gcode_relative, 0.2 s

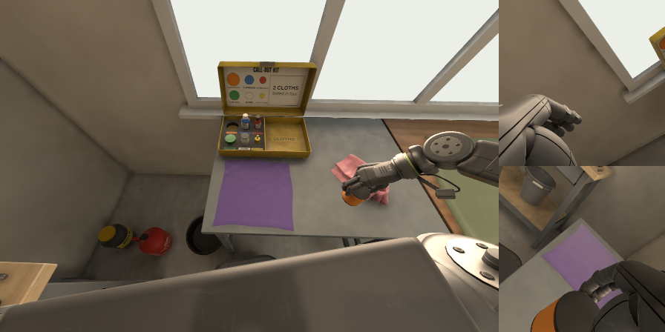R 281 -359 147, 1 -1 -100, 17 99 0, 50, tips 13 7 105, 20 69 106, 5 69 105, -8 34 50, -18 33 45. L 445 353 565, 0 0 -100, -100 0 0, 81, tips 13 10 103, 18 -89 104, 3 -90 105, -11 -90 102, -24 -88 86. Base. Head -9 56. Camera 121 -11 596, 55 -8 -83, -15 -99 0

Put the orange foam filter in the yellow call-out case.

T1 G91 G1 X-0.1 Y-0.2 Z8.3 A0.0 B0.0 C0.0 S34.8
